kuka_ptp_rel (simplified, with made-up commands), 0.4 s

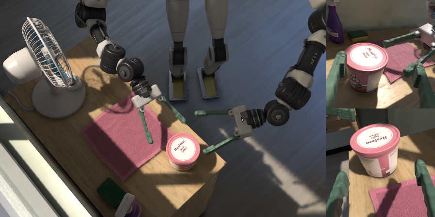R joints 40 27 -17 107 -32 -34 41, 677 -192 88, 78 44 -45, 50 -87 0, 124. L joints 95 16 -82 55 -25 37 -129, 718 -73 144, 9 -96 -27, -100 -10 0, 124. Torso joints 451. Camera 1212 -197 1379, -43 0 -90, 7 100 -3

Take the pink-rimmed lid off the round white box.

R: PTP_REL {A1 4.08, A2 -3.10, A3 -2.61, A4 -6.54, A5 0.78, A6 0.74, A7 -2.93}
L: PTP_REL {A1 -3.61, A2 -3.59, A3 1.87, A4 -6.86, A5 5.30, A6 1.00, A7 -0.85}
